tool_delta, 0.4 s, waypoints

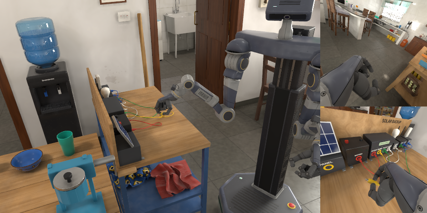R -28 696 1223, -21 91 -36, -85 0 52, 0, tips 18 36 106, 19 56 107, 6 44 63, -10 42 56, -21 41 51. L 452 664 709, -82 57 3, 3 0 100, 12, tips 17 -28 107, 18 -67 107, 6 -43 74, -10 -40 66, -22 -40 59. Base. Camera 815, -3 46 89, 100 6 0

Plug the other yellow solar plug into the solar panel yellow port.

R576482571478500548500t502519488i504482487m500501499r500501500l500500499 L500500500500500500501t500500500i500500500m500500500l500500499 B500500500
